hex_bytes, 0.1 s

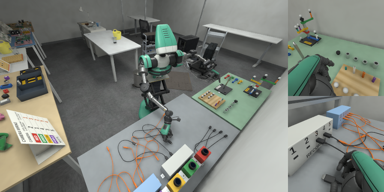R 232 941 491, 35 87 -35, -71 0 -71, 17, tips 17 24 106, 17 69 108, 6 43 74, -10 41 66, -21 39 60. L 793 756 1081, -3 87 -49, -100 1 6, 72, tips 15 12 123, 15 -106 124, 6 -43 75, -10 -40 66, -21 -39 60. Base. Camera 1748, 2 68 74, 100 -2 0

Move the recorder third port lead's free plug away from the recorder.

7FF804820800800800D2F80080080080080080080080080080080080080080080080080080080080080041D800800800800800800800800800800800800800800800800800800
